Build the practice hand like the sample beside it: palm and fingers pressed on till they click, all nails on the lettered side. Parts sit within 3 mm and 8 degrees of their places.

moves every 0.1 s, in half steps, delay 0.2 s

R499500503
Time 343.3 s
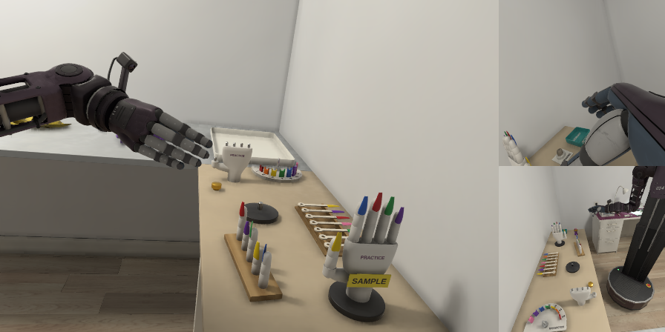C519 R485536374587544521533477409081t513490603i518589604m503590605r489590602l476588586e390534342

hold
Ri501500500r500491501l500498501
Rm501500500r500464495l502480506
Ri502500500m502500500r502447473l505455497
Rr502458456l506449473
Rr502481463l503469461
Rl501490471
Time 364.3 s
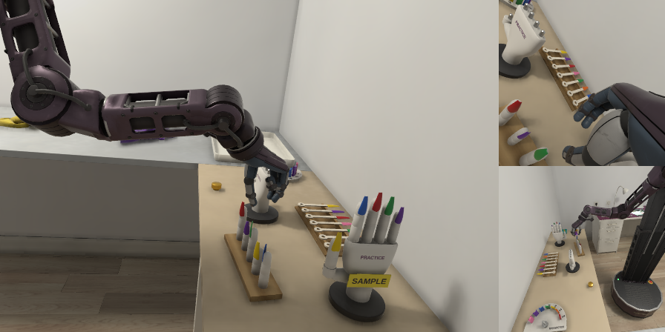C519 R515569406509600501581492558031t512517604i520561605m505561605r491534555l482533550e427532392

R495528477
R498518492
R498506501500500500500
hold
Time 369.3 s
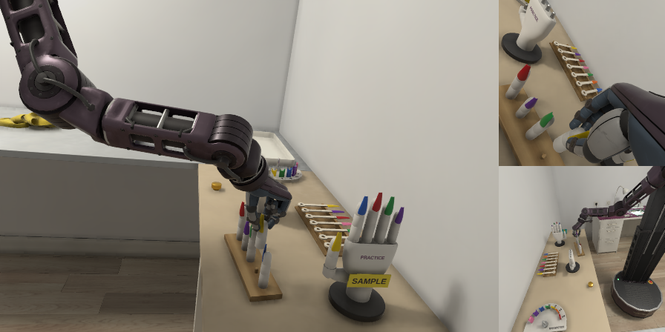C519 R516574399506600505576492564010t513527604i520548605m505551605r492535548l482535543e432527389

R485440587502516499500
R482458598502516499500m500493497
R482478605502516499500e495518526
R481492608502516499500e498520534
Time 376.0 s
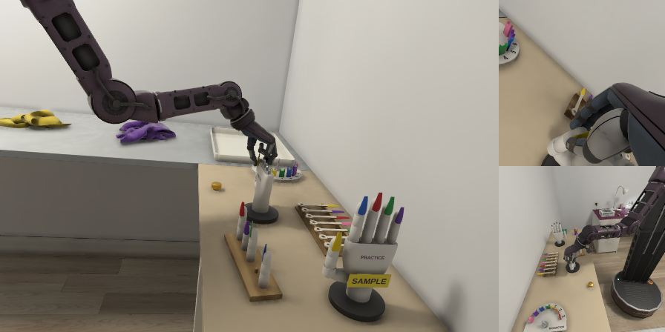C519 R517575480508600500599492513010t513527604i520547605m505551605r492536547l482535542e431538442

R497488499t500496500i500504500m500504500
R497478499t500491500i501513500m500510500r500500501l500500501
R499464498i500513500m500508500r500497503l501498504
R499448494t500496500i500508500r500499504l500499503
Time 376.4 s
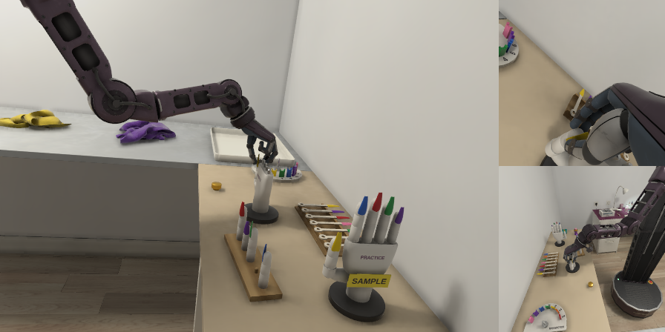C519 R517573480508600500599492513015t513524604i520549605m505553605r492536547l482535542e432538442

R497440483499502498500r500498504l501499505
R497450450500506496500r500500505
R498470417500508493500l501499503
R501486394500510493500
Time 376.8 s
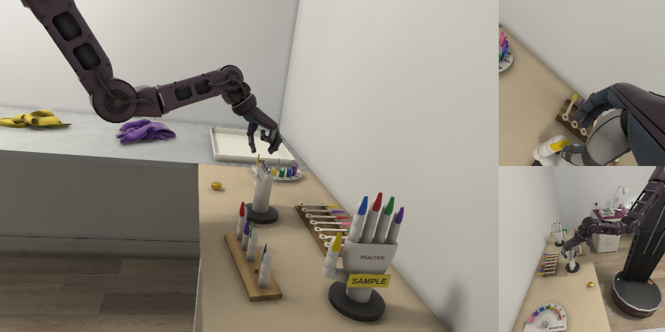C519 R517564478508600500599492513031t513517604i520561605m505561605r492534551l482534546e433537441

R499498388499512491500r500500502l500500501
R499508388499514491500l500500501
R500510390498514489500
R499512388500514488500
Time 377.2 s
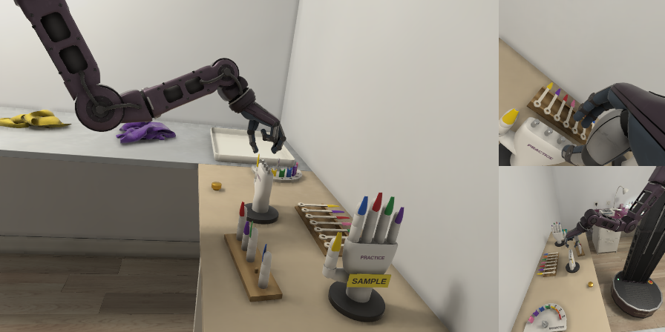C519 R517560458514599500599486506031t513518604i520561605m505561605r492534555l482533549e429540430

R499514388500514488500
R499512388499516487500
R500512390497516488500
R499514391498514489500
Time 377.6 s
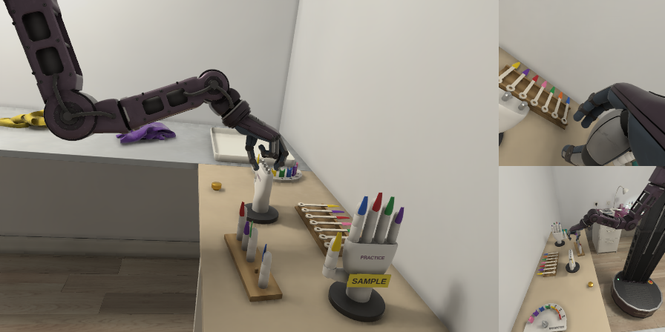C519 R517562434522598498598478496031t513518604i520561605m505561605r492534556l482533550e422543418

R499516391498514489500
R501518394498514489500
R499520400499512491500
R499522414500508493500
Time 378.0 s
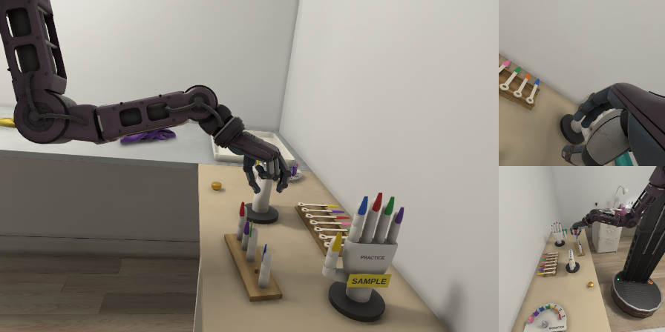C519 R517565410529596494594470486031t513518604i520561605m505561605r492534556l482533550e416542408

R499524430499506494500
R501526455500506496500
R499528475
R498518492499502498500
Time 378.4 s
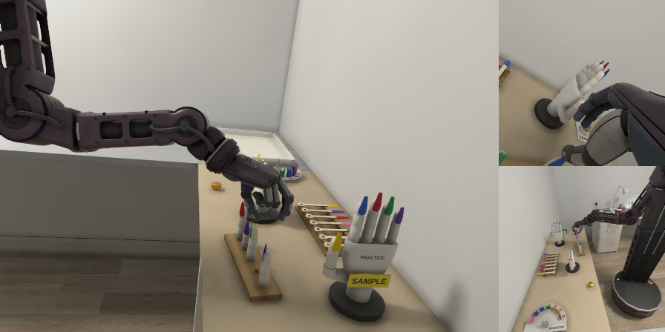C519 R517570391534594492592465480031t513518604i520561605m505561605r492534556l482533550e414540400

R497506499
hold
hold
hold
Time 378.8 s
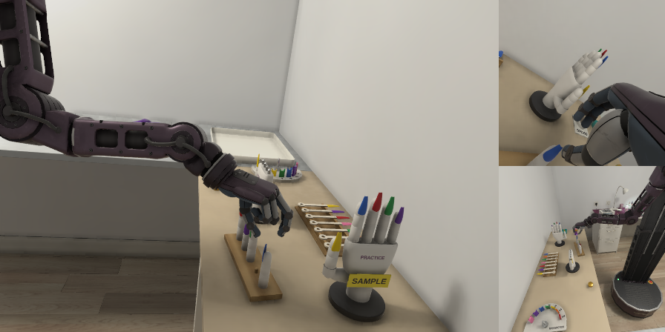C519 R517574388535593491591464478031t513518604i520561605m505561605r492534556l482533550e413540400

hold
R499498506
hold
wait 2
R501510502
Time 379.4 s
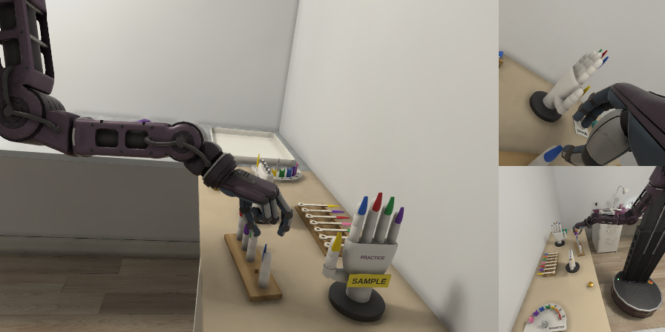C519 R517574388535593491591464478031t513518604i520561605m505561605r492534556l482533550e413540400

R501522502
R501532502499500498500
R499538503
R499536503
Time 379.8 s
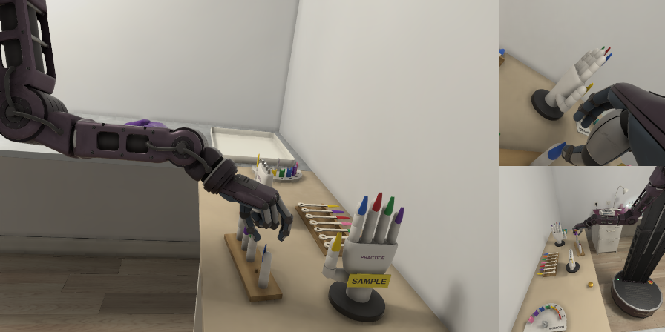C519 R518577388535593491591464478031t513518604i520561605m505561605r492534556l482533550e414541400

R497532502
R497526502
R497522502
hold
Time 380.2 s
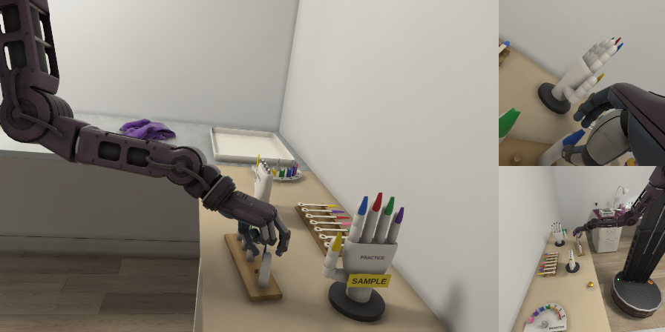C519 R518585388536593491590463478031t513518604i520561605m505561605r492534556l482533550e415541403

hold
R498498501
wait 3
Rt499505500i500496500m500495500
hold
Rt500505500i500496500m500495500
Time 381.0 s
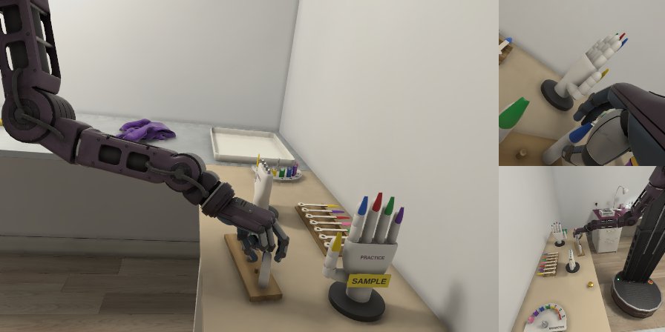C519 R518587388536593491590463478031t513518604i520561605m505561605r492534556l482533550e415541403

Rt500504500i500496500m500495500
Rt500504500i500496500m500495500
Rt500504500i500496500m500495500
Rt500504500i500496500m500495500
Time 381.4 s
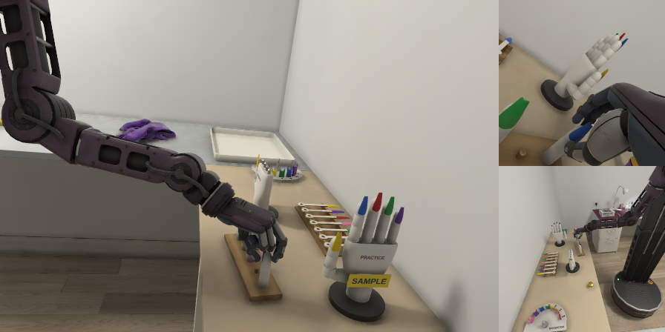C519 R518587388536593491590463478020t513523604i520556605m505555605r492534556l482533550e415541403

Rt500501500i500496500m500499500
Rt500499500i500496500
Ri500495500
Ri500495500
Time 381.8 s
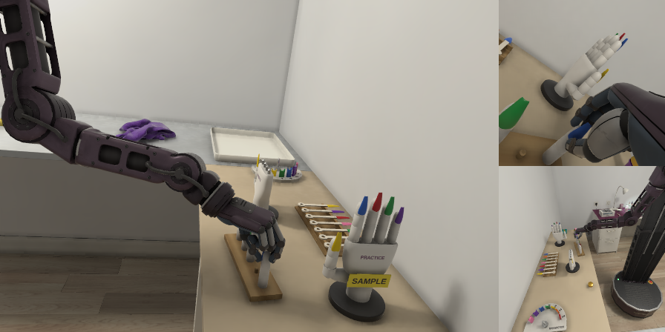C519 R518587388536593491590463478013t513526605i520551605m505551606r492534556l482533550e415541403

Rt500505499i499499500m500498499
Rt501511497i499498498m500495498r500500498l500500499
Rt501512497l501500498
Ri499496498m500495498r500500497
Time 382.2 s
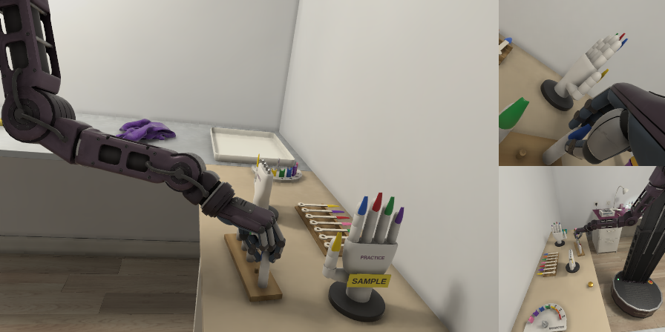C519 R518587388536593491590463478012t513525605i520548606m505551605r492534556l482533550e415541403

Rl501500498
Rr500500498l500500498
Rr500500498l500500498
hold
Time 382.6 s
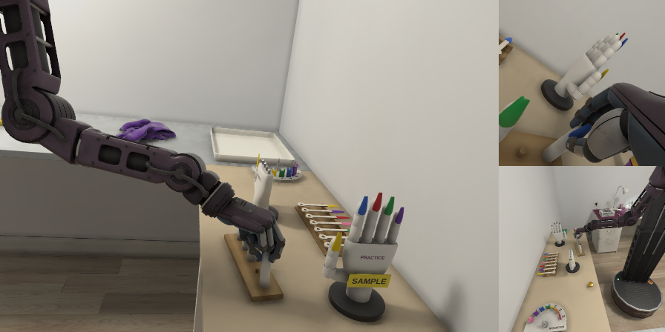C519 R518587388535593491590463478010t513527604i520549605m506551605r492534552l483533547e415541403

R499490503r500500498l500500498
R499476503
R498458504r500500498l500501498
R496444509500496500500
R497432525501492502500
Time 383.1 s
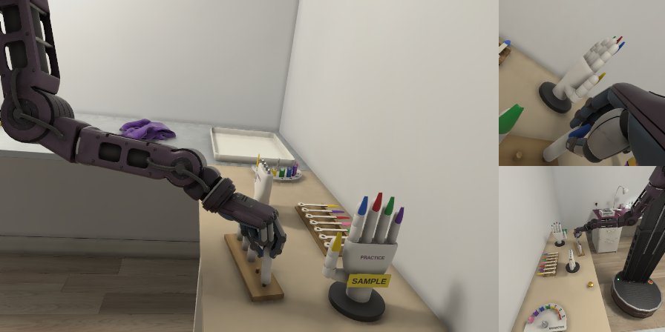C519 R518584388535593491590463478010t513527604i520549605m506550605r492534550l482533545e415541403

R499428548501486502500r500501499l500501499
R499430571501482502500
R498438585498480501500
R499446597499478503500r499501499l500501499
